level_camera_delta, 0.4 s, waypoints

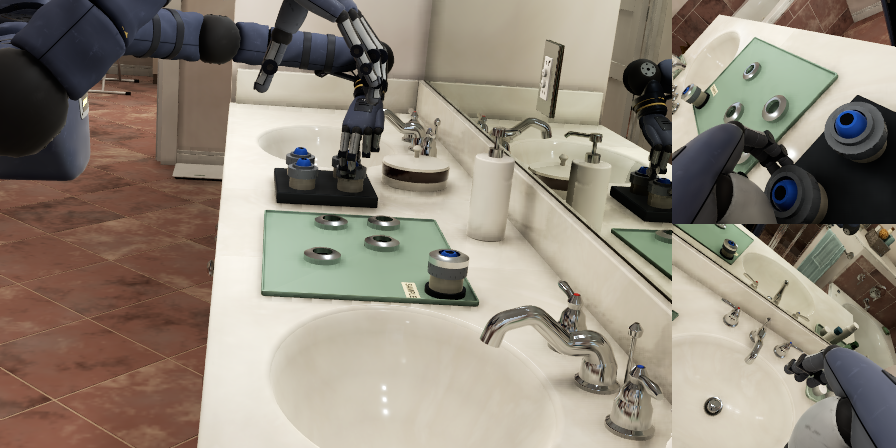R -7 161 1024, 0 100 0, 100 0 -1, 96, tips 15 -12 123, 21 106 124, 4 106 125, -13 107 122, -28 104 102. L 62 430 1777, 0 100 -1, 18 1 98, 50, tips 14 -12 124, 23 -77 125, 7 -77 125, -10 -43 56, -22 -42 51. Base. Camera 497, 2 29 96, 100 -8 0

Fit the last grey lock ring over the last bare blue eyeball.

R501500500 L502500501501444501505t501503500i500497500m500497500r500500500l501500500 B500500500
